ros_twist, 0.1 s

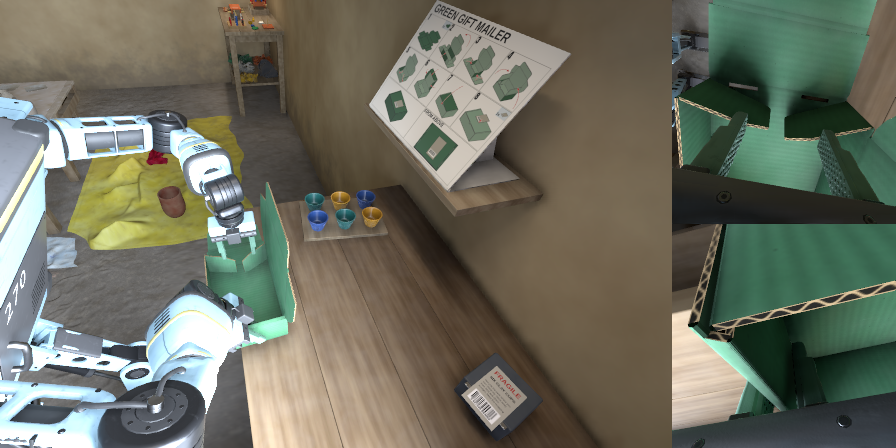R 481 -102 814, 52 1 -85, -2 100 0, 17. L 464 130 860, 1 0 -100, 100 -3 1, 67. Base. Camera 493 -507 1553, 26 67 -69, 95 -31 6

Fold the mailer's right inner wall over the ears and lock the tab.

right_twist: {linear: {x: -0.007, y: 0.003, z: -0.027}, angular: {x: 0.00, y: 0.00, z: 0.00}}
right_gripper: {position: 0.024}
left_twist: {linear: {x: 0.000, y: 0.000, z: 0.000}, angular: {x: 0.00, y: 0.00, z: 0.00}}
left_gripper: {position: 0.066}
cmd_vel: {linear: {x: 0.000, y: 0.000}, angular: {z: 0.00}}
